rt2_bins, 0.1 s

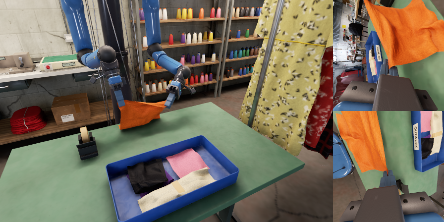R 507 -109 168, 36 8 -93, 93 -3 36, 2. L 528 117 119, 52 -68 -52, -42 32 -85, 6. Base. Camera 1278 -229 548, -80 36 -49, 42 91 -1

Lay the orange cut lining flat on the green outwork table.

0 135 128 121 127 133 129 247 134 128 122 129 128 129 242 128 128 128
